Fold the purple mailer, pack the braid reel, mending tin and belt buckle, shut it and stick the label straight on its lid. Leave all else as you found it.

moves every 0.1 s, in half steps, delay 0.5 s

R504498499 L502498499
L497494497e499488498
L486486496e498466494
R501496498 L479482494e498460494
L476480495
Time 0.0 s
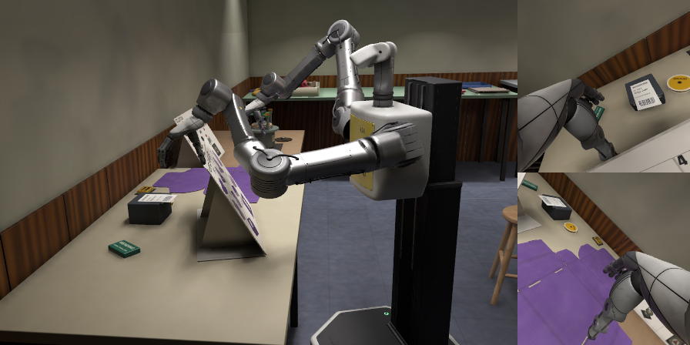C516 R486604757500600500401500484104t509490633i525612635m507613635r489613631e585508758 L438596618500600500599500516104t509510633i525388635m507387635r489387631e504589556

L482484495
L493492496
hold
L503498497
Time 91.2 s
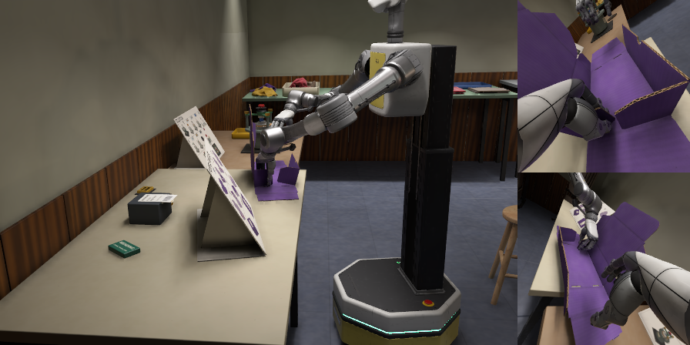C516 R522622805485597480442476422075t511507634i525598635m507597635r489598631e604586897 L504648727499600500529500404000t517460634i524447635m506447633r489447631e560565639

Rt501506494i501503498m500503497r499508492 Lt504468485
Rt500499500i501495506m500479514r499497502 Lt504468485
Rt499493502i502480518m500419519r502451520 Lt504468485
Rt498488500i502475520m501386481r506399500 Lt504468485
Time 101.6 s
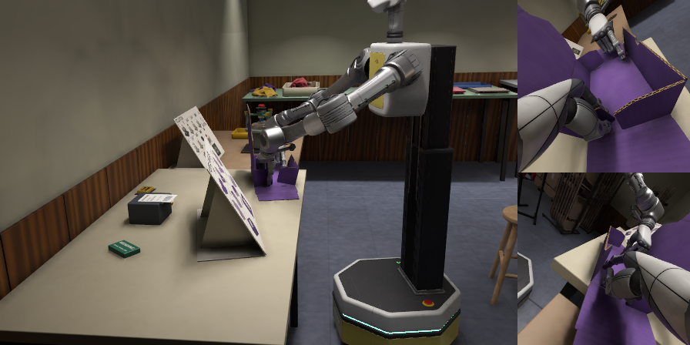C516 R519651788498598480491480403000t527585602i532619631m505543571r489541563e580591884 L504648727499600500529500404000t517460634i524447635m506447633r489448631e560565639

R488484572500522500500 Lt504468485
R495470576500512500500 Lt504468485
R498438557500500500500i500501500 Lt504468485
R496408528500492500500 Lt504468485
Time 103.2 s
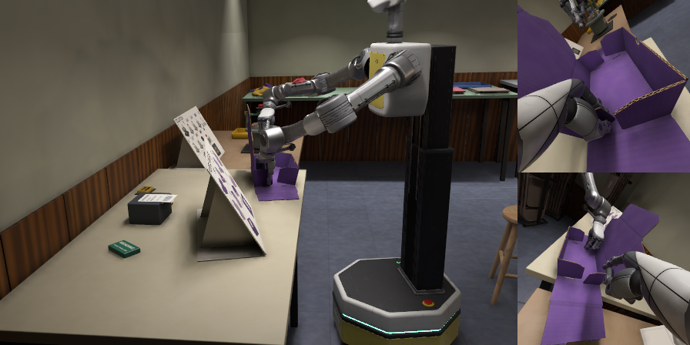C516 R506621812497598481466481408000t527585602i531619631m505543571r489541563e583569898 L504648727499600500529500404000t517460634i524447635m506447633r489448631e560565639

Rt484420527i491493504m501503507r500502506 Lt504468485
Rt488431510i493494503m501502506r500502506 Lt504468485
Rt494460498i495498501m500502505r500502504 Lt504468485
Rt497481496m500501504r500501503 Lt504468485
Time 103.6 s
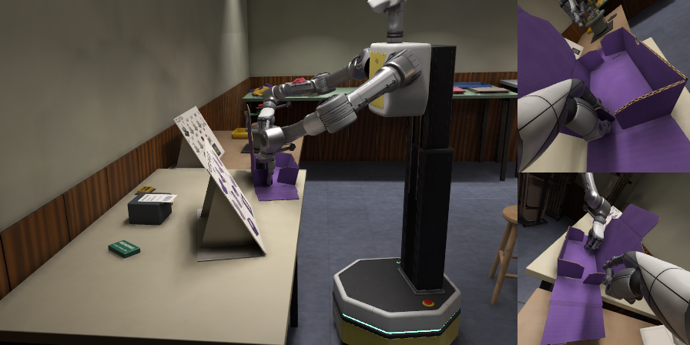C516 R506621812497598481466481408000t526580609i529618632m505543570r489541563e583569898 L504648727499600500529500404000t517460634i524447635m506447633r489448631e560565639

Rt499492498 Lt504468485
R499502498t500500499i500499501m500501501 Lt504468485
R497514511496500501500t501506500i500495501 Lt504468485
R493528527495500504500t502510501i500492501 Lt504468485
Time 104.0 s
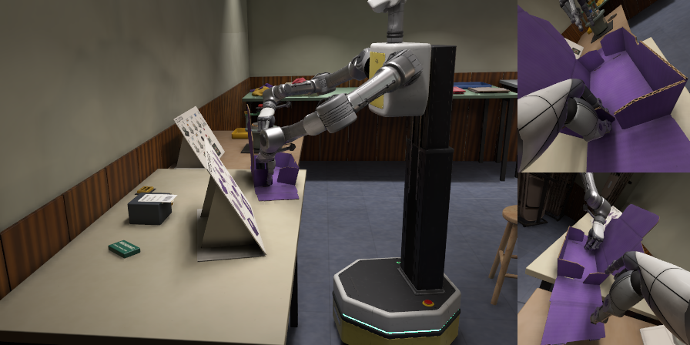C516 R506621812497598481466481408068t509495635i517612634m507546578r489543570e583569898 L504648727499600500529500404000t517460634i524447635m506447633r489448631e560565639

R490538538491500505500t502509501i500491501 Lt504468485
R491542540490500503500i500490500 Lt504468485
R493546540488500503500i500490499 Lt504468485
R494544535488500503500t501502498i500489495 Lt504468485
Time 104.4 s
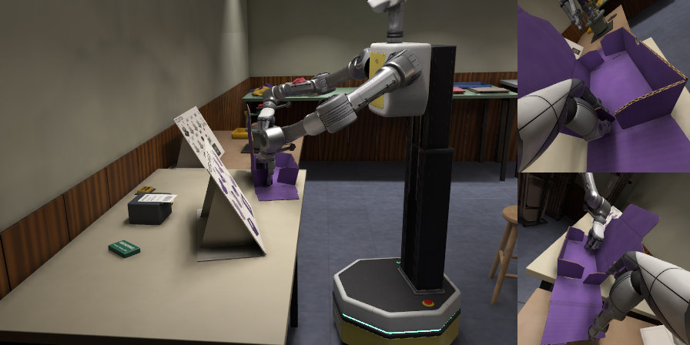C516 R506622814496598479467479408068t509494633i517609635m507547580r489543572e583569898 L504648727499600500529500404000t517460634i524447635m506447633r489448631e560565639

R493540527491500505500t501505499i500490492 Lt504468485
R496536514492500502500t502509497i500490490 Lt504468485
R498534507492500502500t502510493i500490492 Lt504468485
R499532502490500503500t502510490i500490496 Lt504468485
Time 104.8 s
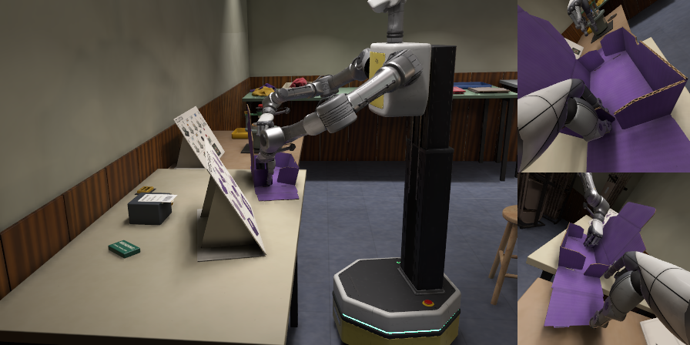C516 R504631822493596472467471410053t511502634i517595635m507547580r489543572e588574898 L504648727499600500529500404000t517460634i524447635m506447633r489448631e560565639

R499532498491500505500t502510491i500496499 Lt504468485
R500532494491500505500t502510495i500497500 Lt504468485
R501532496492500502500t499500502i500498500r500500499 Lt504468485
R501532496492500502500t499501503i501494498m500500498r500501498 Lt504468485
